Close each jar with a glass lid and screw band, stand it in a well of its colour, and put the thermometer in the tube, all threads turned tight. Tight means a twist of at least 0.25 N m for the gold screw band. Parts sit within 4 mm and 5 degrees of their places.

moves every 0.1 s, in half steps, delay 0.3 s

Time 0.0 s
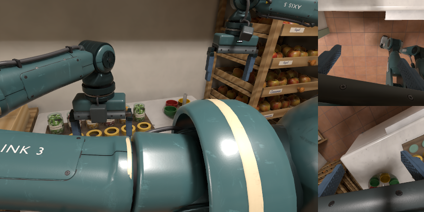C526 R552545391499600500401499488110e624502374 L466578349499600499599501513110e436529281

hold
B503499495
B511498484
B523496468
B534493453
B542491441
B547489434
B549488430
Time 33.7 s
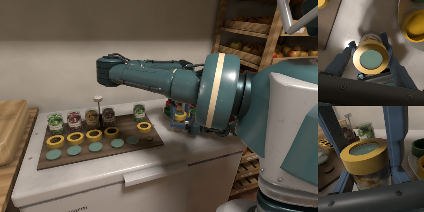C526 R520614442408511539539500592057e635581393 L525607438500600500576500565073e463545398

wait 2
L500500500500500500460
L500500500500500500460
L500500500500500500460
L500500500500500500460
L500500500500500500490
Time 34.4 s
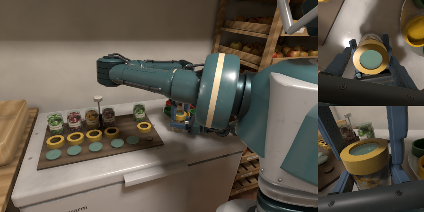C526 R520614442409511539539500592057e635581393 L525607438500600500573500568072e463545398

L500500500500500500490
L500500500500504500490
L500504500500516500500
L500506500500536500500
L500506500502568501500
L500506500502596501500
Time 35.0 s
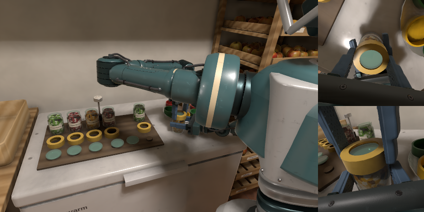C526 R520614442409511539539500592057e635582393 L525607438500600500574500568059e463545398

L500506500502610501500
L500506500502614501500
L500506500502614501500
L502506501502614501500
L502506501502614501500
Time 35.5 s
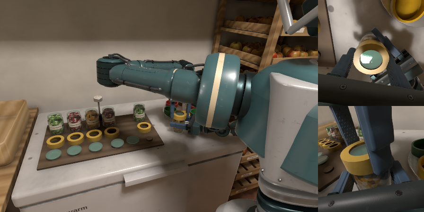C526 R521614442409511539539500592057e635582393 L525607438500600500600500508059e463546398

L502506501503612499500
L502506501503614499500
L502504501502614501500
L502504501502614501500
R500500500 L502504501501614498500
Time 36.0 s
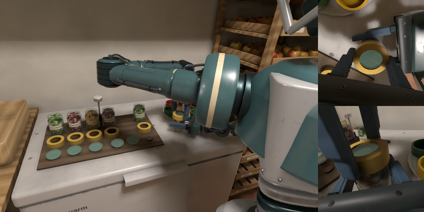C526 R521614442409510539539499592057e635582393 L525607438500600500558500418059e463546398

Re499500502 L502504501501614498500e500492500
L503504499503614499500
L503504499503614499500
L503504499503614499500
L503504499501614498500
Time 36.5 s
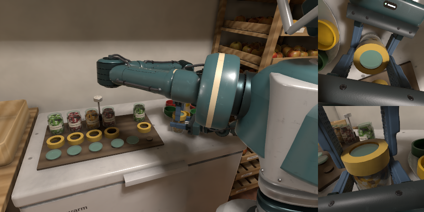C526 R520614442409511539539500592057e635582393 L525607438500600499459499409059e463546398

L503504499501608498500
L503502499501582498500
L501502498501556498500
L502502494500550500500
L499502496500548500500
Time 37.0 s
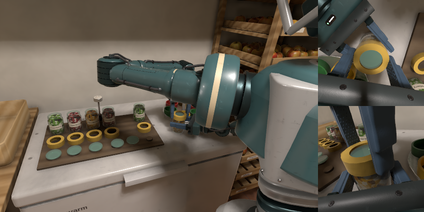C526 R521614442409511539539499592057e635582393 L525607438499600500401499487059e463546398

L497502497500534500500
hold
hold
R500500500500500500504
hold
